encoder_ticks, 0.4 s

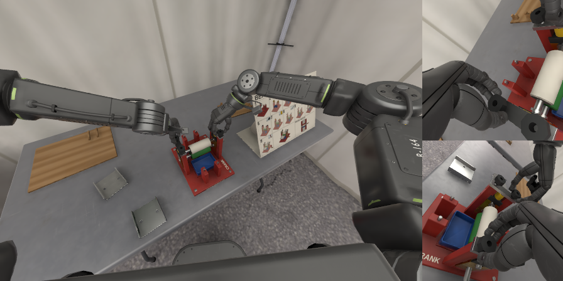R joints 95 37 -101 89 126 -61 -60, 508 -77 929, 0 -1 -100, -19 98 -1, 23, tips 13 21 105, 20 57 106, 5 56 106, -9 34 56, -18 33 50. L joints 118 34 -125 122 59 -58 94, 492 92 928, -1 0 -100, -99 10 1, 23, tips 12 -21 105, 21 -56 106, 5 -58 106, -8 -34 55, -18 -33 50. Torso joints 667. Base. Camera 131 -6 1333, 64 -6 -77, -9 -100 0
3133,2473,896,3062,3477,1356,1360,23,13,21,105,20,57,106,5,56,106,-9,34,56,-18,33,50,3386,2439,622,3440,2715,1385,3116,23,12,-21,105,21,-56,106,5,-58,106,-8,-34,55,-18,-33,50,667,0,0,2048

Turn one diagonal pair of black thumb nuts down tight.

3157,2501,868,3122,3433,1444,1498,4,15,45,96,18,44,102,4,45,101,-9,34,54,-17,33,48,3382,2483,622,3443,2709,1466,2981,3,15,-46,95,18,-44,101,4,-46,101,-8,-34,53,-18,-33,48,667,0,0,2048
